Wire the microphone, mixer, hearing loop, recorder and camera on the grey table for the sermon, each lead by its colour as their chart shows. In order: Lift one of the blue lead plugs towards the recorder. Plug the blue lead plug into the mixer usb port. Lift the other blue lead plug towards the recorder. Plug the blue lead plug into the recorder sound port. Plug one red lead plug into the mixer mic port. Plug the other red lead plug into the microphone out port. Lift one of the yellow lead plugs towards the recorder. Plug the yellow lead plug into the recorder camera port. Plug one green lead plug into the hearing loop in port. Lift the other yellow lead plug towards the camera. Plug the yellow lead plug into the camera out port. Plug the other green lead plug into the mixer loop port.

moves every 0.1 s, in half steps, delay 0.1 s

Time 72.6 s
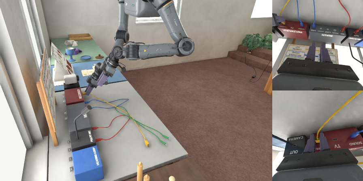C529 R411665524449583479538500408019e473578605 L448618473446582484529500404019e566566489

R478494493
R476492492
R475492490
R472492490
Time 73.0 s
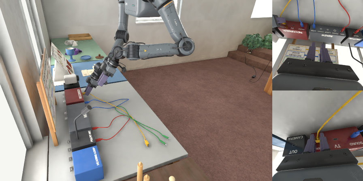C529 R411665524449584480538501408019e472578605 L448618473446582484529500404019e566566489

hold
R478492493498500504500
hold
hold
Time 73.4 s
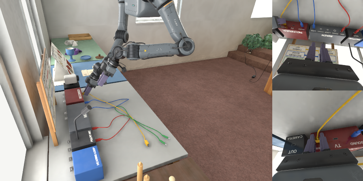C529 R410665523450584480538501408019e472578604 L448618473446582484529500404019e566566489

R488496496
R497498499498500504514
R500500500
hold
hold
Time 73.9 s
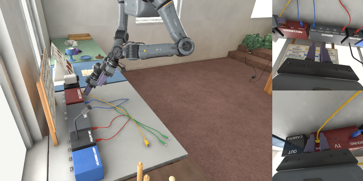C529 R410665523449583479538500408019e472578605 L447618473445582484529500404019e566566489

hold
hold
hold
hold
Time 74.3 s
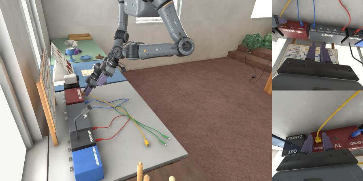C529 R410665523448583479538500408033e473578605 L448618473445582484529500404019e566566489

hold
R504490502
R508480505
R510468512
R513456523e508510545
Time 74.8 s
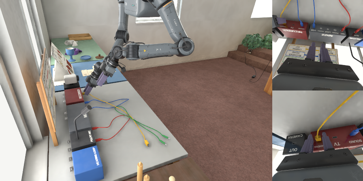C529 R410663524448583479538500408033e474578606 L447618473445582484529500404019e566566489

R510446541
R501442559
R489444579500498500500
R479448595501496502500
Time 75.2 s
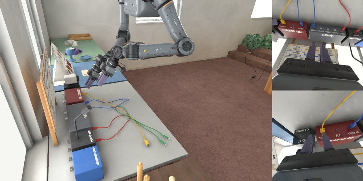C529 R412653530449583479539500408033e476581619 L448618473445582484529500404019e566566489

R472450604501496502500
R470452608
R470452608498498501500e511480605
R469450606498496501500
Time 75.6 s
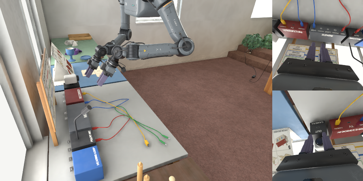C529 R408640554449583478541500409033e478580642 L447618473445582484529500404019e566566489

R470450608
R471452605501496502500
R472452604
R471452602498498501500
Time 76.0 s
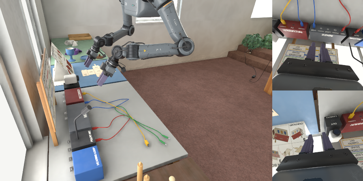C529 R401629578449582476543500410033e484573662 L448618473445582484529500404019e566566489

R474458591498498501500
R480466575500496500500e521478529
R487476554
R491484534
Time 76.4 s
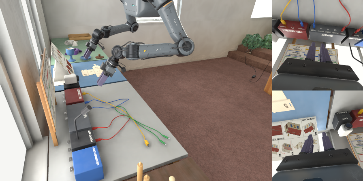C529 R396619598449582474545500411033e492567671 L448618473445582484529500404019e566566489

R497492517
R498498504
hold
hold
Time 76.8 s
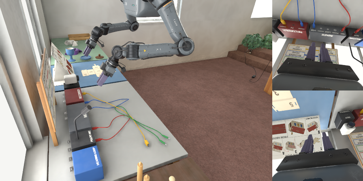C529 R395617602449582474545500411033e492566673 L448618473445582484529500404019e566566489

B500501500
B500510501
B500525502
L503498493 B499538503
B499543503
